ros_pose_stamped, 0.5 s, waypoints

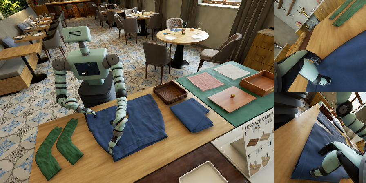R 375 11 23, 0 0 -100, -4 100 0, 50, tips 13 8 105, 18 71 106, 4 71 105. L 664 242 22, 0 0 -100, -88 47 0, 51, tips 13 -7 105, 18 -71 105, 4 -71 105. Base. Camera 1129 432 853, -79 -2 -62, 2 100 -6
right_pose: {position: {x: 0.3754, y: 0.0106, z: 0.0231}, orientation: {x: -0.021, y: 1.000, z: 0.000, w: 0.001}}
right_gripper: {position: 0.0505}
right_thumb: {thumb_x: 0.0126, thumb_y: 0.0079, thumb_z: 0.1049}
right_index: {index_x: 0.0177, index_y: 0.0707, index_z: 0.1055}
right_middle: {middle_x: 0.0039, middle_y: 0.0713, middle_z: 0.1051}
left_pose: {position: {x: 0.6638, y: 0.2415, z: 0.0219}, orientation: {x: 0.513, y: -0.858, z: 0.002, w: 0.001}}
left_gripper: {position: 0.0513}
left_thumb: {thumb_x: 0.0130, thumb_y: -0.0073, thumb_z: 0.1050}
left_index: {index_x: 0.0178, index_y: -0.0712, index_z: 0.1054}
left_middle: {middle_x: 0.0037, middle_y: -0.0711, middle_z: 0.1052}
base: {forward: 0.0000, left: 0.0000, turn_left: 0.000}

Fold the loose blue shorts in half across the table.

right_pose: {position: {x: 0.3754, y: 0.0106, z: 0.0161}, orientation: {x: -0.021, y: 1.000, z: -0.001, w: 0.002}}
right_gripper: {position: 0.0509}
right_thumb: {thumb_x: 0.0127, thumb_y: 0.0071, thumb_z: 0.1050}
right_index: {index_x: 0.0177, index_y: 0.0708, index_z: 0.1050}
right_middle: {middle_x: 0.0031, middle_y: 0.0709, middle_z: 0.1051}
left_pose: {position: {x: 0.6635, y: 0.2422, z: 0.0153}, orientation: {x: 0.513, y: -0.858, z: 0.002, w: 0.000}}
left_gripper: {position: 0.0518}
left_thumb: {thumb_x: 0.0132, thumb_y: -0.0070, thumb_z: 0.1050}
left_index: {index_x: 0.0177, index_y: -0.0714, index_z: 0.1054}
left_middle: {middle_x: 0.0037, middle_y: -0.0715, middle_z: 0.1052}
base: {forward: -0.0002, left: -0.0001, turn_left: 0.000}
